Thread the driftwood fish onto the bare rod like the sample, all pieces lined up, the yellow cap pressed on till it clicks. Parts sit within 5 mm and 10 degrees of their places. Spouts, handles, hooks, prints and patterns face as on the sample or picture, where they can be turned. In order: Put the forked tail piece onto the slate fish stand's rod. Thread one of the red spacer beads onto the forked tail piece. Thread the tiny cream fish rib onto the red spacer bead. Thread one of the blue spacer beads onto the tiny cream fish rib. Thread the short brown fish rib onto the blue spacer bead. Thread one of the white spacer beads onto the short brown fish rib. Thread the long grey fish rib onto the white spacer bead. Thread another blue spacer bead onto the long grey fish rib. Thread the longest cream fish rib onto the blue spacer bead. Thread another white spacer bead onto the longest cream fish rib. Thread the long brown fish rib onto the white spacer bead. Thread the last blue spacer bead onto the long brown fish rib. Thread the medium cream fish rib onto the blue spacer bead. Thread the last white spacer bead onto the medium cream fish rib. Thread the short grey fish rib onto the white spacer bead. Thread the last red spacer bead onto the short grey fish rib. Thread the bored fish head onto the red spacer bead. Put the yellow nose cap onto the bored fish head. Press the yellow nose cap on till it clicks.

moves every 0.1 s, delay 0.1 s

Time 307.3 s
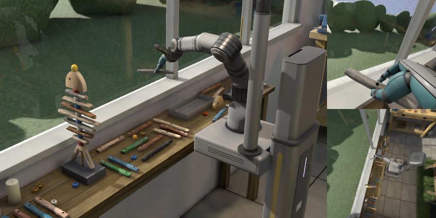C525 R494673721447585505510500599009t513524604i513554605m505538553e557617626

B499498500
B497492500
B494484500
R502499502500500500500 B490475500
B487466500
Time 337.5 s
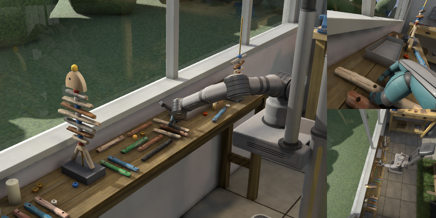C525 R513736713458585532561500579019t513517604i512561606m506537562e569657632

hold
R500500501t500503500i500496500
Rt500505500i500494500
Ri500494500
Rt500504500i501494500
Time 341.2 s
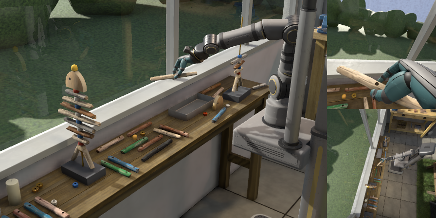C525 R514665685449585484470500595010t513523604i513554605m506537554e620607647

hold
R500500502
hold
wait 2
B500498500
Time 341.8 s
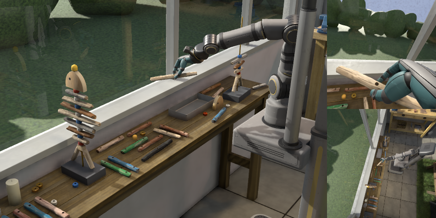C525 R514665686449585484470500595010t513523604i513554606m506537554e620607647

B499494500
R501499502 B499487500
B499479500
B498471500
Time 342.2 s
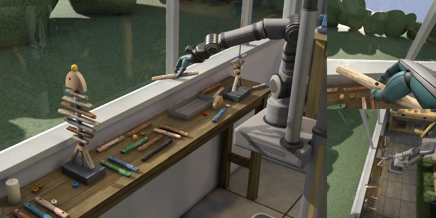C525 R517665689449585484470500595010t513523604i513554606m506537554e624607651

B497465500
B497459500
B497453500
B496447500
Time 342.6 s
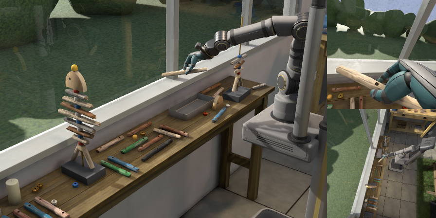C525 R529665701449585484470500595010t513523604i513554606m506537554e636607663

B496442500
B496438500
B495435500
B495432500
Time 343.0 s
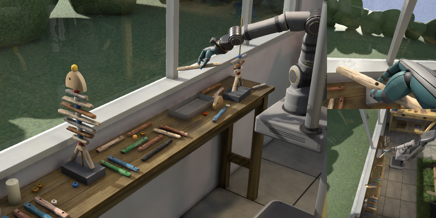C525 R545665718449585484470500595010t513523604i513554606m506537554e649607677

B495429500
B495427500
B494426500
B495426500
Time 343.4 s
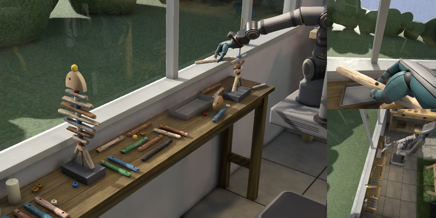C525 R566665740449585484470500595010t513523604i513554606m506537554e670607698

B495426500
B495428500
B495430500
R500500500 B495433500
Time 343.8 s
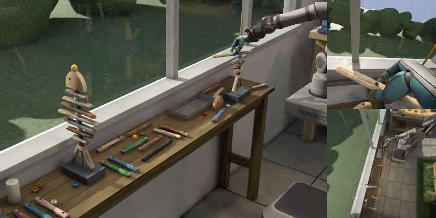C525 R588665762449585484470500595010t513523604i513554606m506537554e692607721

B495436500
B496440500
B496444500
Rt500505499m500500501 B496450500
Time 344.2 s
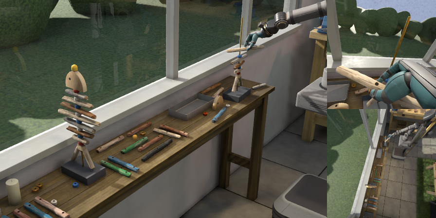C525 R607665781449585484470500595010t513523604i513554606m506537554e711607740

B497456500
B498462500
B498468500
B498475500
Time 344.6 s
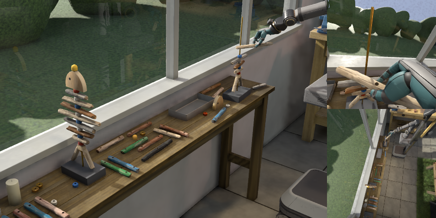C525 R619665794449585484470500595010t513523604i513554606m506537555e725607754

B498482500
B499489500
hold
hold
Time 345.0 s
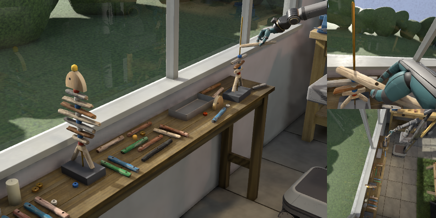C525 R624665799449585484470500595010t513523604i513554606m506537555e731607760

hold
hold
hold
R499492498500496500500
R498483495500492500500
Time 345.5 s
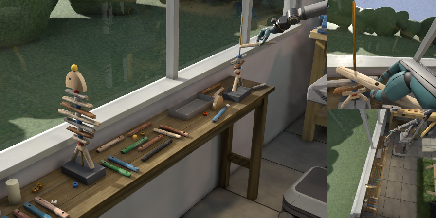C525 R624665799449585484470500595010t513523604i513554606m506537555e731607761

R495471491500487500500
R492463489500483500500
R487458489500481500500
R483457490500479500500
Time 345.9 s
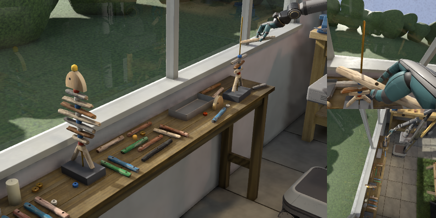C525 R622654795453585476455500589010t513523604i513554606m506537555e734605767

R478457493499479500500t500505499i501494498
R475458496499479500500t500507499i501492498
R472459500500479500500t500508498i501491497m500501499
R470461505500479501500t500510497i501491497m500501498
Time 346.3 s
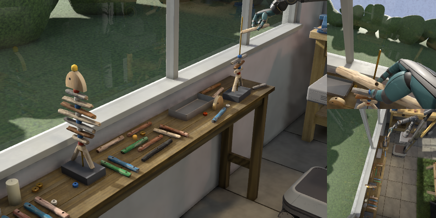C525 R615639792461585465434501575010t513523605i513553605m506537555e728604778

R470466513500482501500t501511497i502490497
R471472521499486501500t501512497i502489497
R477482524499491501500
R483490522
